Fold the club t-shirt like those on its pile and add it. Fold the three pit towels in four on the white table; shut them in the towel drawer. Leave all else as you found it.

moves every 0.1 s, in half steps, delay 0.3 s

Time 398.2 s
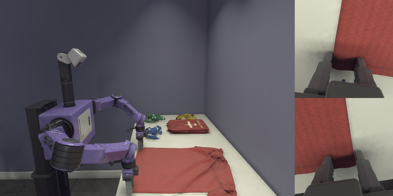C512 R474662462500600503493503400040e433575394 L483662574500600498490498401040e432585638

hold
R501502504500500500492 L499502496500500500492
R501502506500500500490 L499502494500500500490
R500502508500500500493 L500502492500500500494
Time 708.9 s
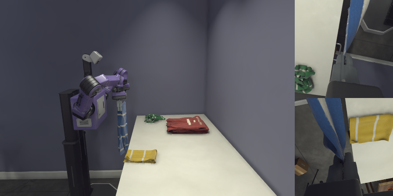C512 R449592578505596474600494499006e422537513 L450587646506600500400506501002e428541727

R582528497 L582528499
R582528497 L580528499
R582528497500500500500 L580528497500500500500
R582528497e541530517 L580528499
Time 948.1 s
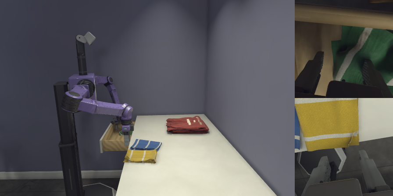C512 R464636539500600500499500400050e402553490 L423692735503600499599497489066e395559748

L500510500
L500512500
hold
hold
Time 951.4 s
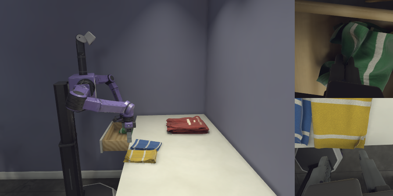C512 R467632545500600500515500401050e408552491 L432684734502600500599498489006e398553747

R520486549507462488500 L504402489
R517488547508462490500 L504402489500496502500
R518488549508464490500 L504402489e444456507
R520488551505464488500 L505402486499496502500e446460505
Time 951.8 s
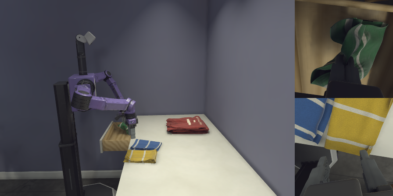C512 R471630553504600502536500407053e414552492 L433668732500600500600500491005e390543750

R521488555505464488500 L506402484498496500500e445464503
R522486557507462488503 L510402481500496500500e453464501
R522486558511460487500 L513404478
R522486558514460489500 L522408472500498498500
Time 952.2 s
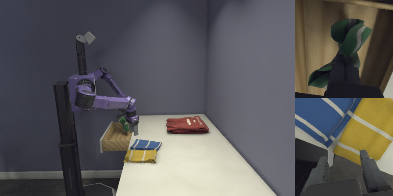C512 R474628561509599507555501417053e419552494 L434652730500600500600500493005e381535752

R520486559514462490500 L531412466499498496500
R520486557514466490500 L540418462e509460486
R518486557514468490500 L548424458501500496500e521462483
R517486555514470490500 L553430455499500496500
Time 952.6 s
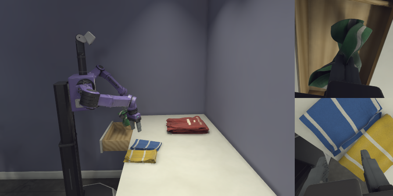C512 R478625571513598515573501431056e425551496 L436635727501600500600499494005e374529751

R517486554515470492503 L556434452499500494500
R517488554515468492500 L562440448499500494500
R517490554515468492500 L568446447499500494500
R517492555516466490500 L571458446499500494500e562470465
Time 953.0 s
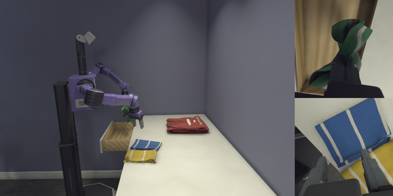C512 R480623580514596524583501445056e429550498 L442624721503600500600497495005e377522749

R518494557517466492500 L575470443499500494500e567478463
R518496557517470492500 L579480442e575486460
R517496555515474494503 L581488442e580490454
R516498552516478496500 L583492443e579496452
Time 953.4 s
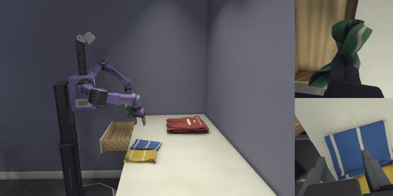C512 R483621590513593535593501464059e434550501 L454613711506600500600494495005e386515743

R516498550514480499500 L583496443e579502450
R513500546514480499500 L584496445e574508449
R513500546514480497500 L584498445e572512448
R512500542514482497500 L584498447e568518447
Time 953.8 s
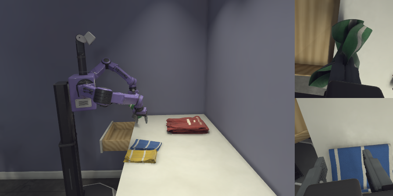C512 R486621599509589545598500479062e440550505 L467610702508600500600492495005e399513736

R511500538512484497503 L583498449e564520448
R509500531510486498500 L568498459e551520455
R507500521508490498500 L551498471
R503500512 L529500485
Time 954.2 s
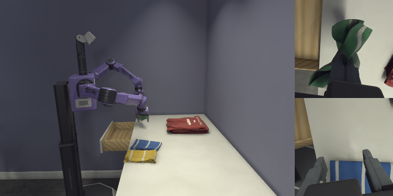C512 R489621607505585553600500491062e445551509 L481610693508600499600492495005e412514727

hold
R499498502500498500500
L500498500
hold
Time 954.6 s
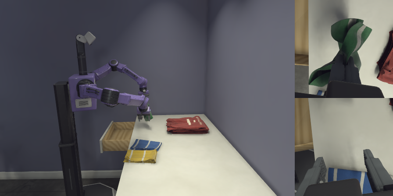C512 R490621611502582557600500497065e447552511 L491610687508600499600492495005e419517720

hold
hold
hold
hold
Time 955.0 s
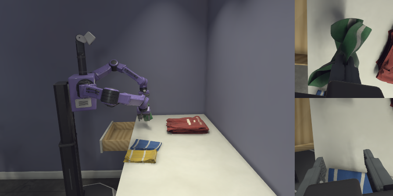C512 R490621611501582557600500498065e447552511 L492610687508600499600492495005e419518720

hold
hold
hold
hold
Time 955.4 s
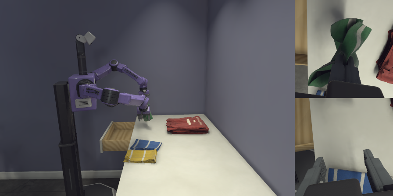C512 R490621611501582557600500498065e447552511 L492610687508600499600492495005e419518720

hold
Le500518516
Le499534529
Le496544536
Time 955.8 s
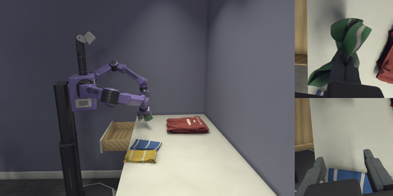C512 R490621611501582557600500498065e447552511 L492610687508600499600492495005e419518720

L504502499e497548532
L514504490499500496500e506538515
L527506477500500492500e515524494
L545510463499500488500e527518475
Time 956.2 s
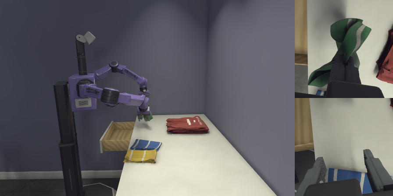C512 R490621611501582557600500498065e447552511 L492610686508600499600492495005e419522723

L558514449500500484500e534516461
L567516445500500482500e536518454
L569518443499500478500e538520452
L569522443498500474500e533520455
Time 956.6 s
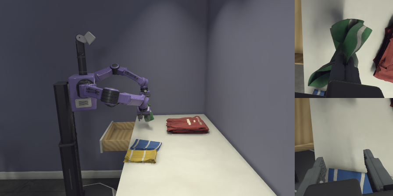C512 R490621611501582557600500498065e447552511 L495611684511599499599489495005e421527724

L560530442497500472500e528522461
L546544450497500472500
L525560459497500472500
L508570471498500476500
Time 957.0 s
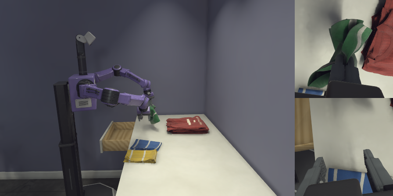C512 R490621611501582557600500498065e447552511 L507614674522598499597478495005e427530716

L492578483499500480500e508520492
L471574492499500486500
L456564498497500488500
L455548500498500492500
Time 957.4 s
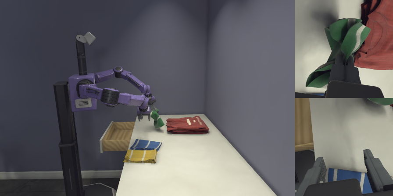C512 R490621611501582557600500498065e447552511 L512623667537593498593463495005e431534711

L459536501e495504514
L461532491500502498500e491534531
L462530488e472606574
L458532498499500496500e446666599
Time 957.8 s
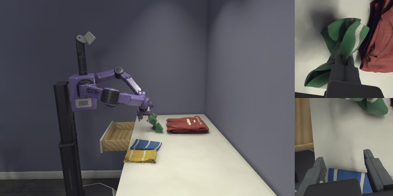C512 R490621611501582557600500498065e447552511 L507634666544590497590456496005e431535711

L453534511500498492500e422690597
L445540519501498487500e407684574
L438544517501498485500e401662550
L435548511501498485500e401638532
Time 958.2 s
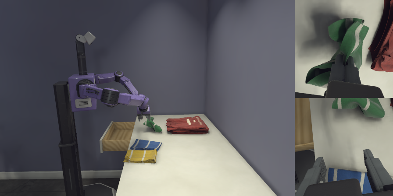C512 R490621611501582557600500498065e447552511 L500639664544590496590456495005e427549721

L432548508501498485500e404616519
L429546505501498487500e406596512
L429546505499500488500e407580508
L437538503500500490500e421562504
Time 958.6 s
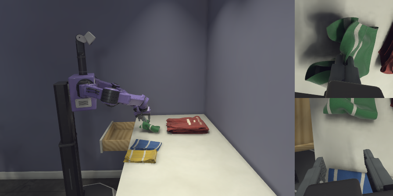C512 R490621611501582557600500498065e447552511 L490646666549587496587450495005e412577731

L451530501500500492500e439544502
L469518499e461526501
hold
hold
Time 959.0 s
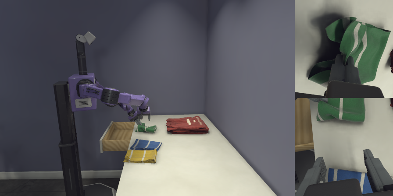C512 R490621611501582557600500498065e447552511 L479654667555583497583445496005e397591733

hold
hold
hold
L500498500500500498500
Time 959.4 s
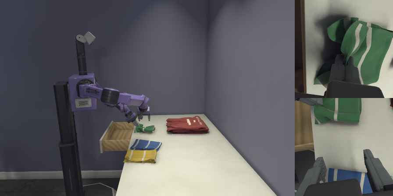C512 R490621611501582557600500498065e447552511 L475656667557582497582443496005e392594733

hold
L501500498
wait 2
L500500500
hold
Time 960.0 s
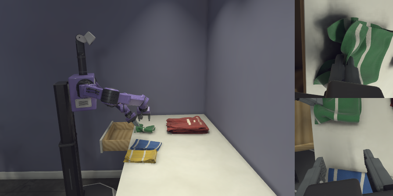C512 R490621611501582557600500498065e447552511 L475656667557582497582443496005e392594733

hold
L498494500500504500523
L496486501500508502540
L492480500501512504540
L488476501500512508516
L482476502500514510500
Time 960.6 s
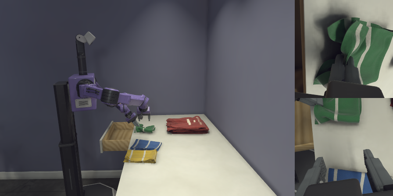C512 R490621611501582557600500498065e447552511 L475656667557582497582443496005e392594733

L478474503503518514500
L472468505504524518500
L469462507505530521505
L473460506507536521500
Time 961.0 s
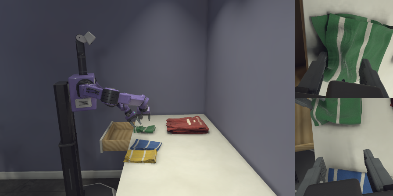C512 R490621611501582557600500498065e447552511 L473653667554584493583446490057e392591735

L479462507509538520500
L487470505511540520500
L491478504512540518504e521480501
L493482504514540517500e524484496
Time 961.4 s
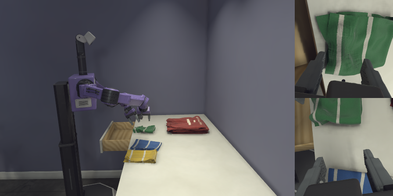C512 R490621611501582557600500498065e447552511 L469648668545589489586454477062e393585739

L493482506514540517500e525486494
L493482506514540517500e527484494
L493482506514540517504e529484491
L493480506516538517500e529484491
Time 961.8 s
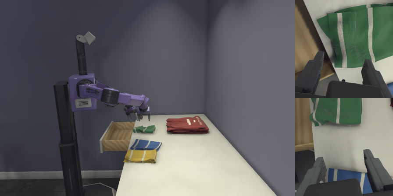C512 R490621611501582557600500498065e447552511 L467643668531594486581466452066e396581740

L493480506516538515500
L494480508516538515500
L494480508514540517504
L494478510514540517500
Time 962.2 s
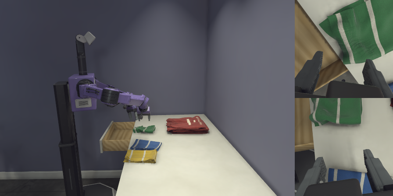C512 R490621611501582557600500498065e447552511 L466640669520597488572477435070e401578739

L496478509514538517500e529486485
L497480507511532514500
L497486505509524510500
hold
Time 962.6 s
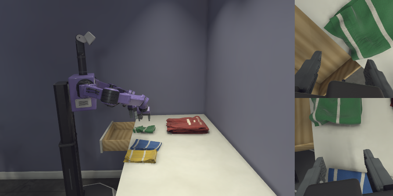C512 R490621611501582557600500498065e447552511 L464636671507600494555491417074e406575737

hold
hold
hold
L491510496501506496503
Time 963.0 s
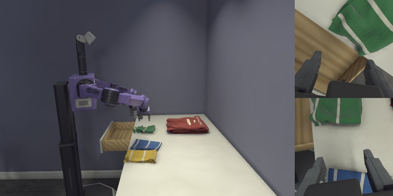C512 R490621611501582557600500498065e447552511 L464633672500600499541499409074e409573735

L479522491503514493507
L465536484504524489500
L454546480503532485504
L449552477502536483500e465534508
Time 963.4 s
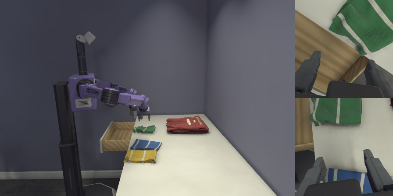C512 R490621611501582557600500498065e447552511 L463634672501600500539499408081e409573735

L446556474504538483504e463538507
L446556474504538483500e464536504
L448554473504536483500e466532504
L456544478503530485500
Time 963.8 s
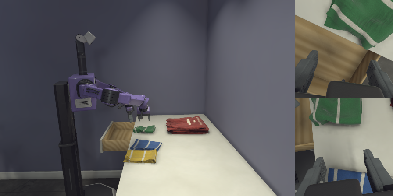C512 R490621611501582557600500498065e447552511 L456642668509600501522499402089e405577737

L467532483502522489500
L480520492501512494500
hold
hold
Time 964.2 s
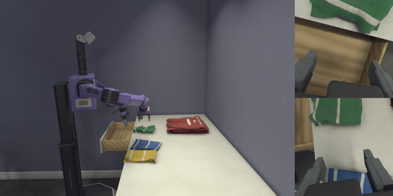C512 R490621611501582557600500498065e447552511 L449650664518598500504500400089e399583737

L500500498
hold
hold
B496500500
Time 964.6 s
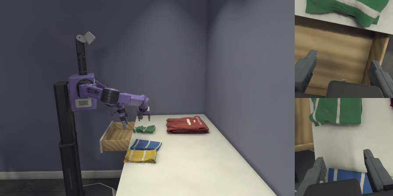C512 R490621611501582557600500498065e447552511 L446652664520598500499500400089e398584737

B484500500
B470500500
B464500500
B469500500
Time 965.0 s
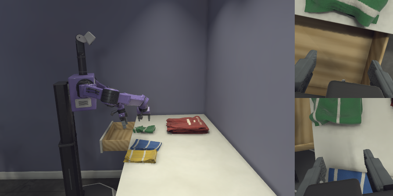C512 R490621611501582557600500498065e447552511 L446652663520598500499500400089e397584737

B483500500
hold
hold
R511506504500500502500
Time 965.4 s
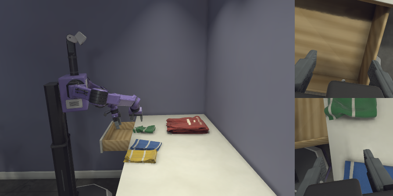C512 R474620607502582557600499498065e434552508 L430651659521598500499500400089e385584734

hold
hold
hold
hold
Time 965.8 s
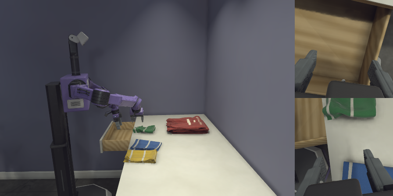C512 R477621608501582557600501498065e433552508 L433653660520598499499500400089e384584734

hold
hold
hold
hold
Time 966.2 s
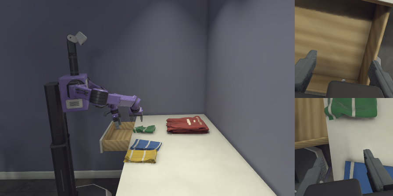C512 R476621608501582557600500498065e433552508 L432652660520598500499500400089e384584734

hold
R507496494494502499500 L503484505500508502500
R516490488487506499497 L505468513500518502500
R524482478479510497500 L511444530501530504500
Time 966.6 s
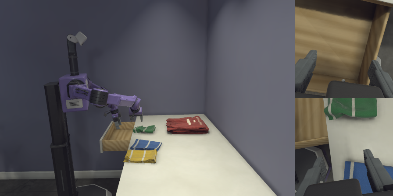C512 R476621608501582557600500498065e433552508 L432652660520598500499500400089e384584734

R530478470472512494497 L515428548501538506500e482450535
R537474466470514493500 L521420569501542506500e469442542
R541474466468514493500 L526420582501542506500e461440542
R544476467470514495500 L530424592501542506500e458442539
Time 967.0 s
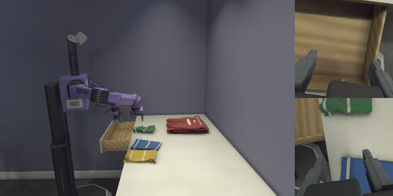C512 R478619605504586551600499495061e434550508 L433646662519598498488500401089e383580736

R542476467472512494500 L530428593501542506500e458448533
R535482473476510495500 L526440584503542505500
R525486477481510498500 L521452571503544503500
R523488482485508499500 L519464563502546501500
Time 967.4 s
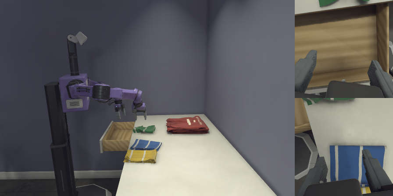C512 R485615600510593534599494487061e436545511 L437633676515599494464500407089e377571743

R521490485485508499500 L519468563502546501500
R521490485487506499500 L520468567502546501500
R521490485487506499500 L522468573502546501500
R521490485487506499500 L523468579502546501500
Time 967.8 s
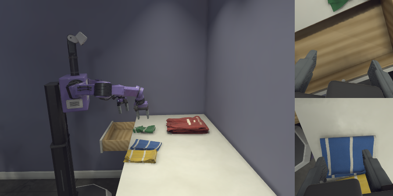C512 R490612596513596524598491483061e438543514 L441625688511599492441500419089e372564747

R523488484487508499500 L524468583502546501500e483490506
R523490484487508499500 L525470587502546501500e490496502
R523490484487506499500 L526470591502546501500
R525490484487506499500 L527470594502546501500
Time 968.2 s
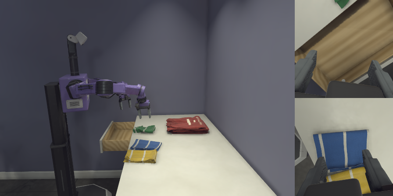C512 R493611594514598517598489481061e440540516 L444620699508599491424500435089e369561748

R525490484487506499500 L528468598502546501500
R525490484487508497500 L528470602502546500500
R525490484487508497500e510496518 L529470606502546500500
R525490484487508499500 L530470610502546500500
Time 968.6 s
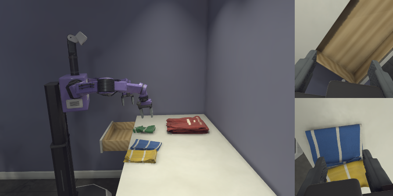C512 R497609591515598508596487477061e441538519 L449614716504599490408500460089e367560749

R525490484487506499500 L530470608502546501500
R521492487490506500500 L526476591502538501500e529502491
R516494490492504500500 L520482567502528500500
R509496494 L511490538
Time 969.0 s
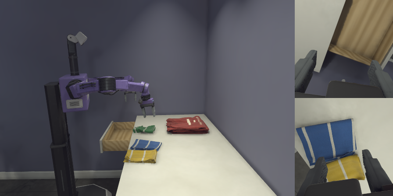C512 R501608588516599501595484474061e443537522 L453610731502599490402500483089e369558748

hold
L501496504502502500500
L500498500
L500500500
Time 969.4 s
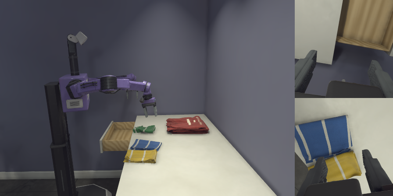C512 R504607587516599496595483473061e444536524 L457607745500600490400500501089e373558747

hold
B496500500
B483500500
B468500500
